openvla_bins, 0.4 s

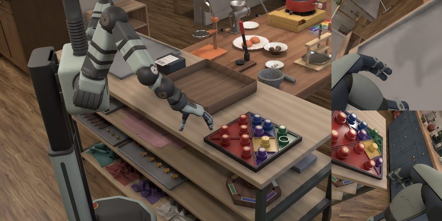R 104 56 1468, 8 84 53, 99 -14 6, 81, tips 13 -10 103, 18 89 104, 3 90 105, -11 90 102. L -220 -399 2516, 9 85 52, -21 53 -82, 49, tips 12 -8 105, 20 -70 105, 5 -70 105, -8 -34 55. Base. Camera 1039, -9 -84 -53

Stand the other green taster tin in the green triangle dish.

128 128 128 128 128 128 255 128 128 128 128 128 128 128 128 128 128 128 128 128 128 128 128 128 128 156 128 128 128 128 128 128 128 128 128 128 128 128 78 206 128
